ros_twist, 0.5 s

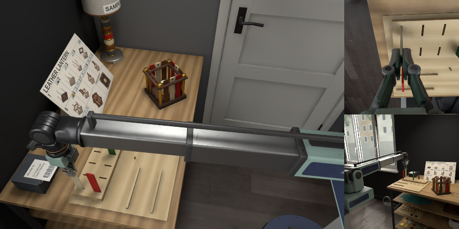R 1007 92 158, 0 0 -100, 1 -100 0, 3. Base. Camera 604 458 917, 12 -66 -74, -98 -19 1

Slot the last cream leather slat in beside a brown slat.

twist: {linear: {x: -0.011, y: -0.043, z: 0.171}, angular: {x: 0.00, y: 0.00, z: -0.07}}
gripper: {position: 0.000}
cmd_vel: {linear: {x: 0.000, y: 0.000}, angular: {z: 0.000}}
